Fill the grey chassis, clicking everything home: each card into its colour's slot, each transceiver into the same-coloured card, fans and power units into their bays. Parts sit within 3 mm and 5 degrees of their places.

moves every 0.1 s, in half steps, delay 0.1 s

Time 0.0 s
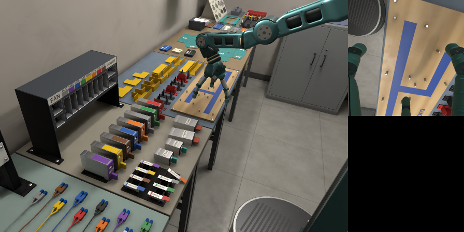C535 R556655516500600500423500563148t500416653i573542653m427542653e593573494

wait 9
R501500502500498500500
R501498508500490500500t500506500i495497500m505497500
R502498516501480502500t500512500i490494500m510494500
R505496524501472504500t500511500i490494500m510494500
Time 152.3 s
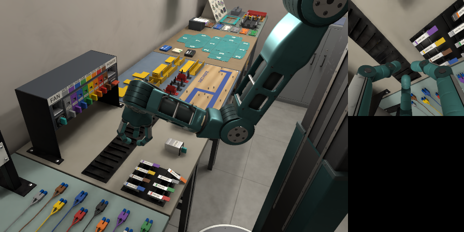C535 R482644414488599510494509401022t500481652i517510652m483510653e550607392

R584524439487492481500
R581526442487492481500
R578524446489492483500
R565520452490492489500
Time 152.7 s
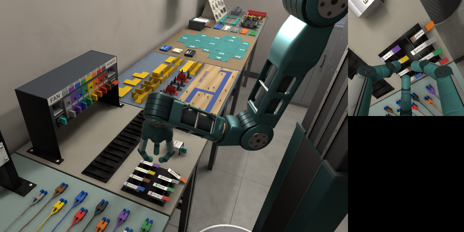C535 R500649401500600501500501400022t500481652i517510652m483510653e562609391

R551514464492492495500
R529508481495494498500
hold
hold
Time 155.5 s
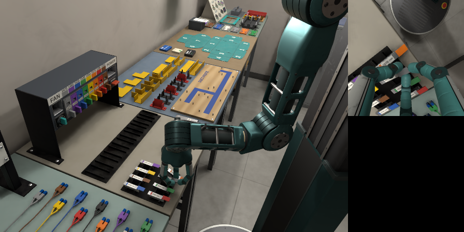C535 R515663393506600497502497400013t500484653i511507652m487507653e576610392

R459426517498492507500
R436436528500494506500t500505498m505496497
R420450536503498501500m505496497
R412458539m505496497
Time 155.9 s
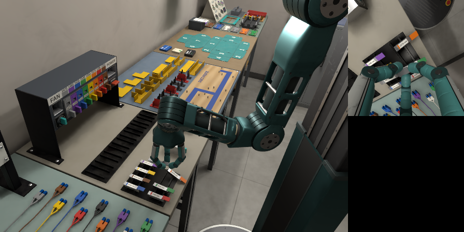C535 R505649398502600497506497400013t500484653i511507652m487507653e569610391

R412460539504502499500i498498499m505496497
R412460539i498498499m505496497
R414458538501498502500i498498499m505496497
R415456540501496504500i498498499m505495498
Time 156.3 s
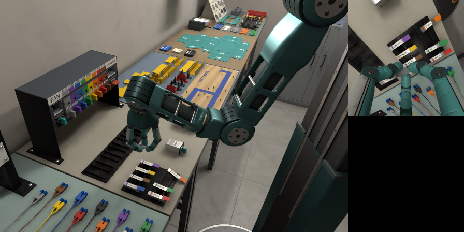C535 R486640406503600499505498400012t500484653i511507652m487507653e549607391

R415458540502496506500i498498499m505495498
R414458538i498498499m505495497
R412458539501498504500i498498499m505495497
R414458538501498504500i498498499m505495497
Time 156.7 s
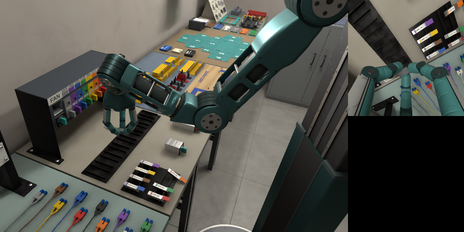C535 R468631415501600499508499400012t500484653i511507652m487507653e532599394

R414460538502496506500i498498499m505495497
R414466538i498498499m505495497
R417474535501498504500i498498499m505495497
R430484530i498498499m505495497
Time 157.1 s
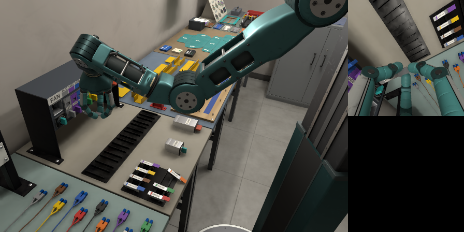C535 R450624423499600500510500400012t500484653i511507652m487507653e517587398

R446494522i498498499m505495497
R470498511i499498499m505495497
Ri499498499m505494497
Ri499498499m505494497
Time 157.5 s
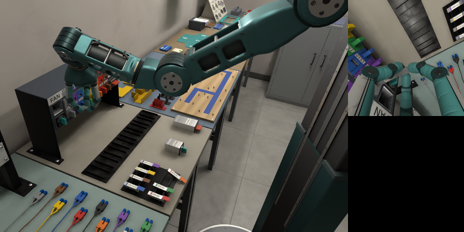C535 R440622427499600500510500401012t500484653i511507652m487507653e507577401

Ri499498499m505494497
Ri499498499m505494497
R496504501501500502500i499498500m505494497
R493506505501500504500t500506498i499498500m505494497
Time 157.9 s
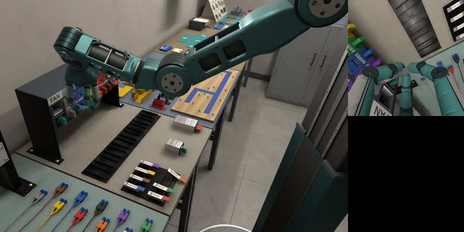C535 R440622427498600500510501401012t500484653i511507651m487507653e507577401

R491504505i499498499m505494496
R491500505i499498499m505494497
R491496503i499498499m505494497
R494498502i499498499m505494497
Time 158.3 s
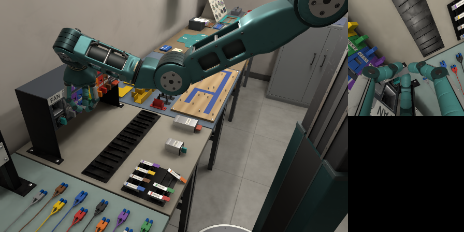C535 R439623428497600501510501401012t500485653i511507652m487507653e507576401

R496498501i499498499m505494497
Ri499498499m505494497
Ri499498499m505494496
Ri499498499m505494496
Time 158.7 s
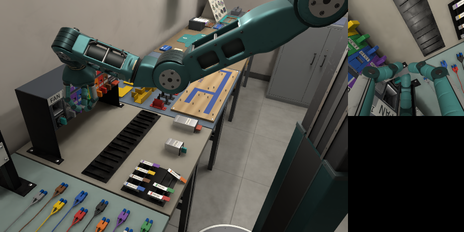C535 R438623428497600501510501401012t500485653i511507652m487507653e506575401

Ri499498500m505494497
R498498501503500501500t500506497i500498499m505494497
R496496500i499498499m505494497
R494498500503500501500i499498499m505494497
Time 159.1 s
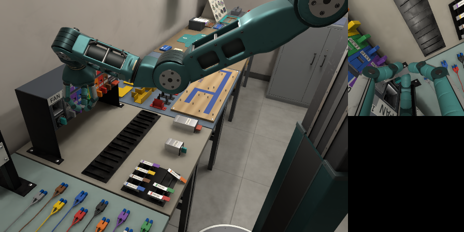C535 R438623429496600502510502401012t500485653i512507651m487507653e506576401

R491500503i499498500m505494497
R485500506i500498500m505494497
R483500506i499498500m505494497
R489500504i499498499m505494497
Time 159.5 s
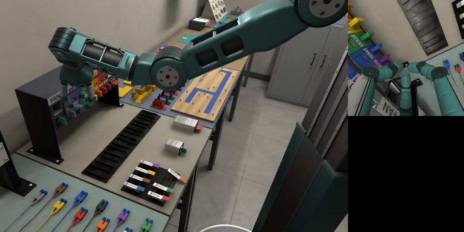C535 R435622429496600503510503401012t500485653i512507652m487507653e505573401

Ri499497499m505494497
Ri499497499m505494497
Ri499497499m505494497
Ri499498499m505494497
